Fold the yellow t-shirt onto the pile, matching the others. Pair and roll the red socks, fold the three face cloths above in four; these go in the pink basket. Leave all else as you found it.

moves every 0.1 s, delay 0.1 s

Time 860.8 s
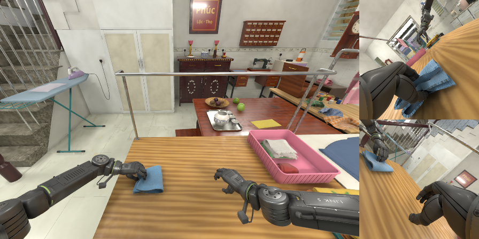C532 R541624328481591536456459580035t513516604i518563605m503564605r490563602l476565592e622561266 L455644348549587505414549491015t513479605i518450606m503452607r489456603l477453592e396590280 E500532

Lt503473490i499515494m501508495
Lt504465485i499519492m501510494
Lr501503498
Lr501504498
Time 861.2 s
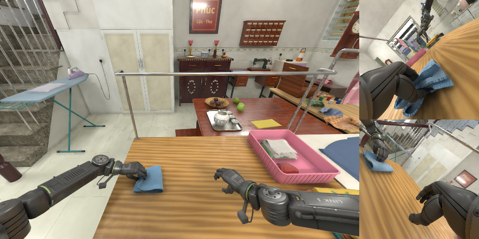C532 R541624328480591536456459580035t513516604i518563605m503564605r490563602l476565592e622561266 L455644347549587505414550491008t513473604i517452605m503452606r489457603l477457592e396590280 E500532

Li502519492m500511495r502507497l500501500
L500502499t504471486i502520492l500502500
Lt504470486
L500500499500500500500t503470485i499521491m501511495l500502500
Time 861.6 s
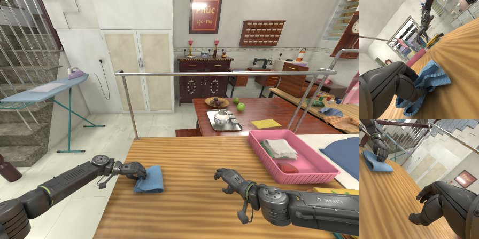C532 R541624328481591536456459580035t513516604i518563605m503564605r490563602l476565592e622561266 L455644347550587505414550491006t514472604i517452606m503454605r489457603l477458592e396590280 E500532

L500499499t502469485
L501498499500499500500
L501495499i498521491m503510496l500501500
L502490499500498501500e496501495
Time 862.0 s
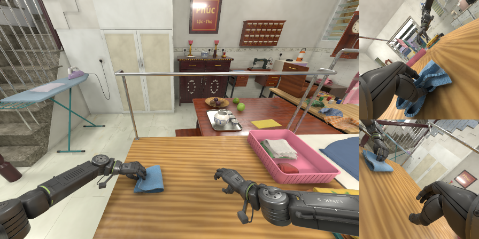C532 R541624328481591536456459580035t513516604i518563605m503564605r490563602l476565592e622561265 L455644347550587505414550491005t515472604i518453606m501456605r490459603l476459592e396590279 E500532

L503486499500498501500t503468484m503510495
L503483499500497501500i499522490m501511495
L502483500t503467484
L502485500500498500500
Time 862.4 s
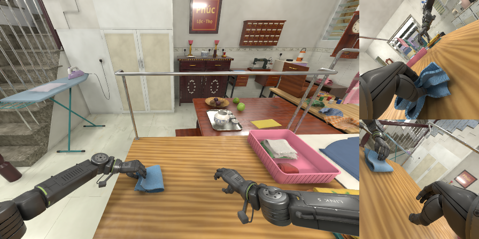C532 R541623328481591535456460580035t513516604i518563605m503564605r490563602l476565592e622561265 L456640347548587506413549489004t514472604i517453606m504456605r490459602l476460592e394590278 E500532

L502489500i498522490
L501493500500499500500i498523490m503511495
Lt503466483
hold
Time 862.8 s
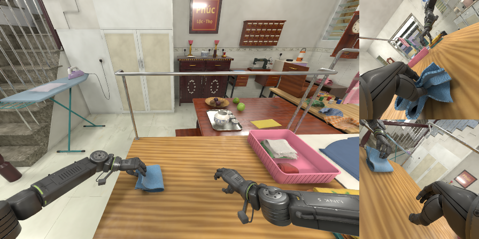C532 R541623328481591536456460580035t513516604i518563605m503564605r490563602l476565592e622561265 L456637348548587507414549488004t515472605i518454607m502457606r490460602l476460592e393588277 E500532

Lm501511494
hold
Lt502464483
Lt502464482i497522489m503511494
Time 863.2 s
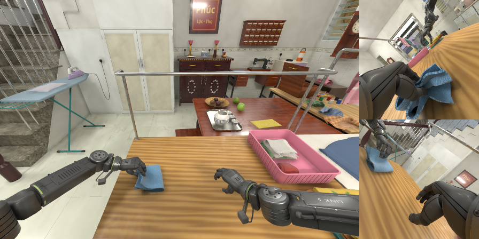C532 R541623328481591535456460580035t513516604i518563605m503564605r490563602l476565592e622561265 L456636348548587507414549487004t515473605i519455606m501458606r490461602l476460592e393588277 E500532

hold
L501497499500499500500t502464482i497523489
R501498499 L502493500500498500500t502464482
R501497500 L504488502500497500500m500512493
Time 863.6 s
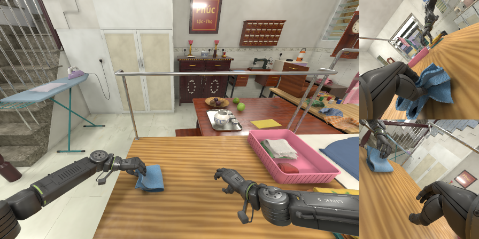C532 R541623328481591535456460580035t513516604i518563605m503564605r490563602l476565592e622561265 L456636348548587507414549487004t515472605i518454607m504457607r490461602l476460592e393588277 E500532

R502495500500500499500 L507482504500495501500
R502494501 L509478505500494501500
R503493501499500499500 L510476507500494501500
R503492501 L511476507500494501500
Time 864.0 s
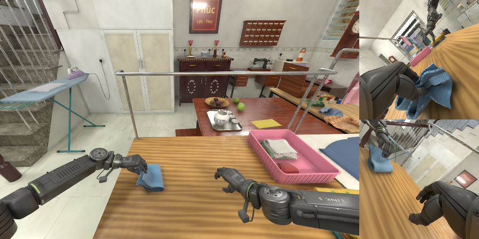C532 R541622328481592535456460580035t513516604i518563605m503564605r490563602l476565592e622561265 L458632349547588509414548483004t515472605i518454607m504457607r490461602l476460592e391586277 E500532

R503492502 L511477508500493501500
R503492502 L512477508500493501500e499487506
R503492502 L512478509500492501500
R504491502 L512478510500492501500
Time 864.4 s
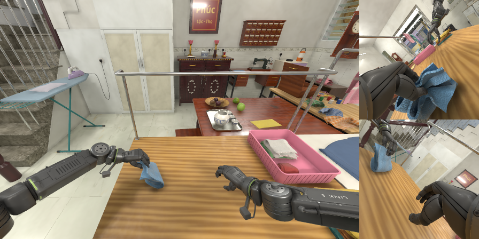C532 R542620329481592535456461581035t513516604i518563605m503564605r490563602l476565592e623559264 L461625352545588512414547477004t515472605i518454607m504457607r490461602l476460592e391583278 E500532

R504491502499500499500 L512478510499491501500
R504490503 L513479511499491501500
R504490503 L513479511500491501500
R504489504 L514479512500491501500
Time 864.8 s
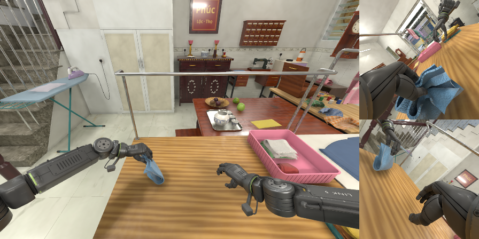C532 R543618330482592534456462581035t513516604i518563605m503564605r490563602l476565592e623558263 L465619355543589515416545469004t514473605i518454607m504457607r490461602l476460592e390579280 E500532

R504489504e502498496 L514479513500491501500
R504488504e502499495 L514480513500491501500
R505488504 L514481514500491501500
R505489504 L513483512500492501500
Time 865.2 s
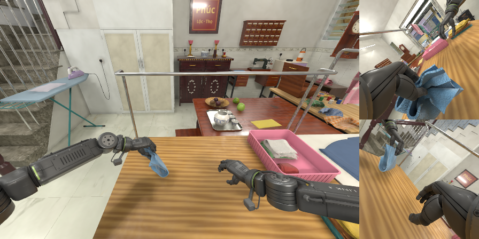C532 R545615332482593533456462581035t513516604i518563605m503564605r490563602l476565592e624557262 L469613359540590519419544462004t514473605i518454606m504457607r490460602l476460592e392575283 E500532

R504490503 L511485511500493501500
R502493502499500500500 L508489507500495501500
hold
hold
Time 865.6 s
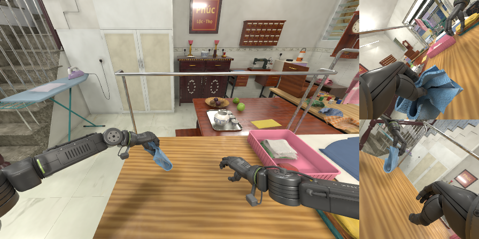C532 R546612333482593533456462581035t513516604i518563605m503564605r490563602l476565592e624556260 L473608363537590521421543455004t514473605i518455606m504457607r490460602l476460592e393570286 E500532

hold
hold
hold
hold
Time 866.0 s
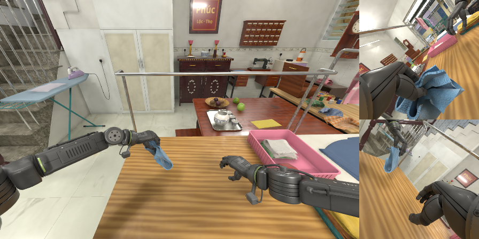C532 R546611333482593533456463582035t513516604i518563605m503564605r490563602l476565592e624555260 L473608364537591522422543454004t514473605i518455606m504457607r490460602l476460592e394570286 E500532

hold
R501500499
hold
hold
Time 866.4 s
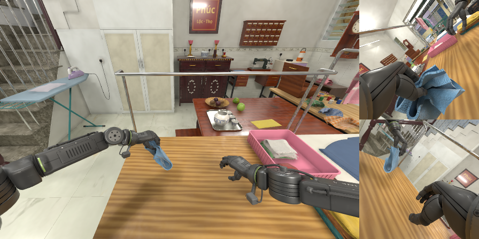C532 R546611333482593533456463582035t513516604i518563605m503564605r490563602l476565592e624555260 L473608364537591522422543454004t514473605i518455606m504457607r490460602l476460592e394570286 E500532

hold
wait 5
R501497500 L503497502500498500500
R502494501 L508494506499496500500e507490509
R505490503 L514490510499494500500e510484512
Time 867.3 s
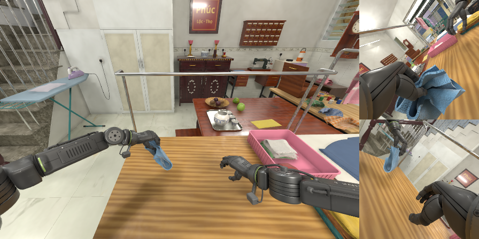C532 R547611333482593533456463582035t513516604i518563605m503564605r490563602l476565592e624555260 L473607364536591522422542454004t514473605i518455606m504457607r490460602l476460592e394569286 E500532

R507486504 L519486514500492500500
R509484506499500499500e502495495 L522484516500491501500
R510483507 L524483516500490501500
R510483508 L524483516500490501500
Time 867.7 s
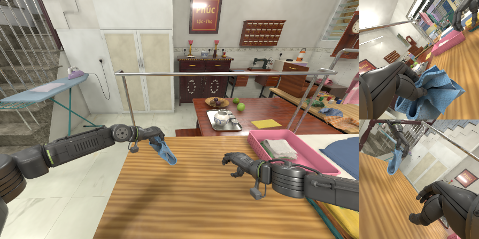C532 R549608335483593532456463582035t513516604i518563605m503564605r490563602l476565592e625554259 L479604369534591524426542447004t513473605i518455606m504457607r490460602l476460592e397564291 E500532

R510482509 L525482515500489500500
R510482509 L525482514500490500500
R511481510499501499500 L525481512500490500500e527467515
R512482510 L524481511500490500500e527473514
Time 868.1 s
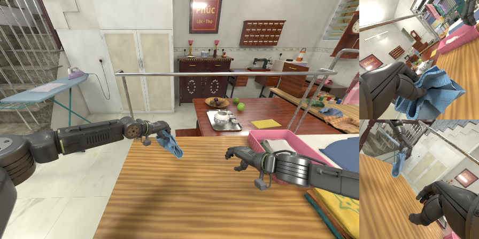C532 R552603338483593532455464582035t513516604i518563605m503564605r490563602l476565592e625553257 L487599374531591527432541440004t513473605i518455606m504457607r490460602l476460592e404555296 E500532

R512481510 L524481510500489500500e525481512
R512481511 L524482509500488500500
R512481512499500500500e500497500 L525482508501487500500
R513480513 L525481508501486499500
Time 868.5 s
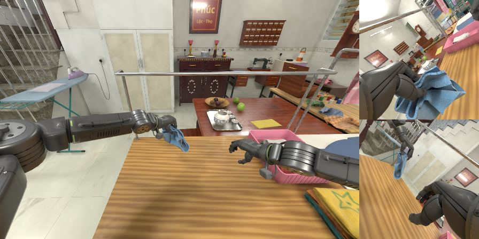C532 R556597341484594531456465583035t513516604i518563605m503564605r490563602l476565592e625550256 L494594377527592530438540432004t512473605i518455606m504457607r490460602l476460592e411547300 E500532

R514480514 L525480507502485498500
R515480515 L525480506502485498500
R515480516500500499500 L525479505503484498500
R515480516 L525479505503484498500
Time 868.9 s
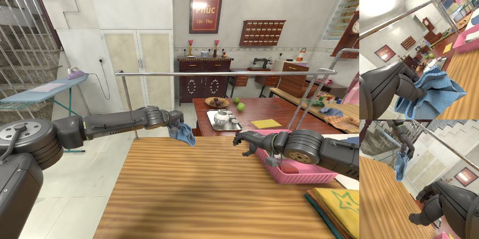C532 R560591346484594530456466583035t513516604i518563605m503564605r490563602l476565592e625550256 L502588380523591535450542424004t512473605i518455606m504457607r490459603l476460592e418549303 E500532

R514480516499500499500 L524480504503484498500
R514481516 L523481503504485498500
R513482515 L522481503504485499500
R512483514 L521482502504485499500e531494506
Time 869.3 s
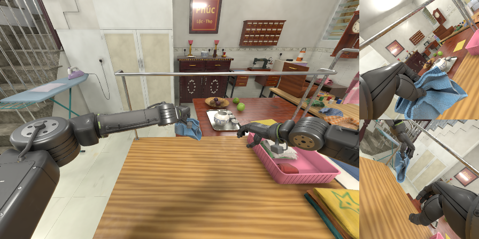C532 R565586351484595529455467583035t513516604i518563605m503564605r490563602l476565592e624547257 L509582382518589541463545418004t511473605i518455606m504456607r490459603l476460592e426549306 E500532

R512484513500500499500 L520482502505485499500e532493505
R511485513 L519483501505486499500
R511485512 L519485501505486499500
R510486512e495491509 L518485501505485499500
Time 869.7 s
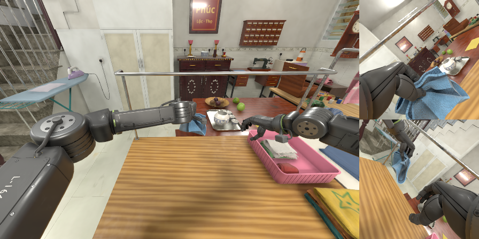C532 R569581356485595528455468583035t513516604i518563605m503564605r490563602l476565592e623546259 L516577383512587547477549416004t510473605i518455606m504456607r490458603l476460592e435547308 E500532

R509487511499500500500e495491509 L517485500505486499500
R508488509 L514487499504487499500
R506491507 L510490499504490499500
R503493504 L506493499
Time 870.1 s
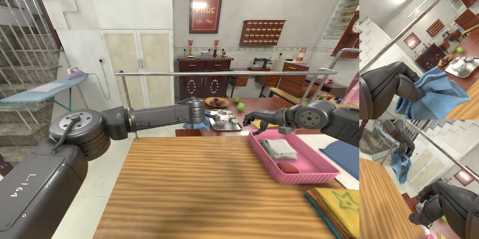C532 R572577359485595527455469584035t513516604i518563605m503564605r490563602l476565592e622544261 L521573384506585552489552416004t510472605i518455606m504456607r489458603l476460592e445546308 E500532

hold
hold
R499499499
hold
hold
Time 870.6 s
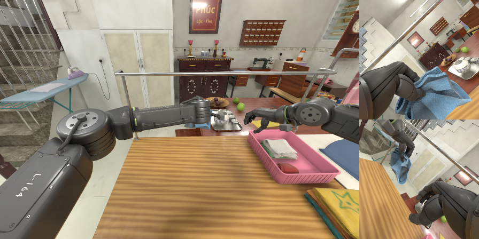C532 R573576360485595527455469584035t513516604i518563605m503564605r490563602l476565592e622543262 L522571384504584554493554416004t510472605i518455606m504456607r489458603l476460592e448545308 E500532

hold
hold
L498500499
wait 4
B500499500
B500495500
B500488500
